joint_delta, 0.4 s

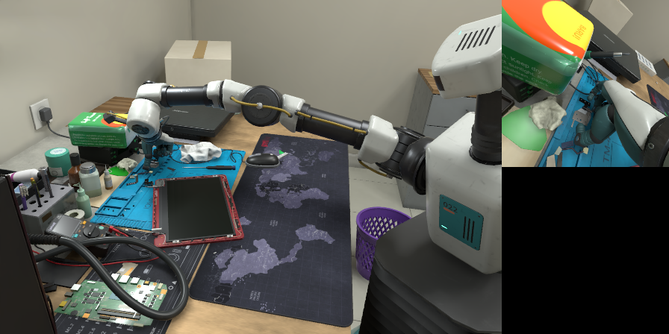R joints -42 129 24 -58 77 -84, 500 -734 5, 7 -8 -99, -68 -73 1, 35, tips 16 13 111, 16 81 112, 6 44 71, -10 41 61, -21 39 55. Torso joints 77. Camera 834 280 560, -49 -73 -47, -84 55 3

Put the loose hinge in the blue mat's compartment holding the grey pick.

R581500576415501555501t500499500i500500500m500500502r500500503l500500503
